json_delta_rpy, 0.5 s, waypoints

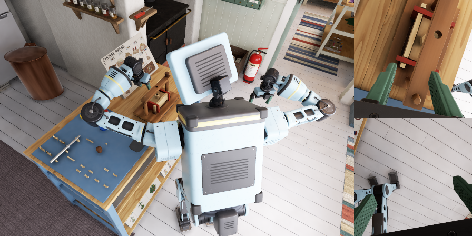R 326 -380 939, 1 0 -100, 1 -100 0, 110. L 487 299 1026, 27 -25 -93, -57 -82 5, 47. Base. Camera -501 345 1892, 63 -16 -76, -20 -98 4

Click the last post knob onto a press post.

{"right": {"position": {"x": 0.0, "y": 0.1, "z": 0.1}, "rotation": {"roll": -0.1, "pitch": 0.0, "yaw": 0.0}}, "left": {"position": {"x": -129.9, "y": 149.2, "z": -25.9}, "rotation": {"roll": 6.4, "pitch": 9.2, "yaw": 19.1}}}
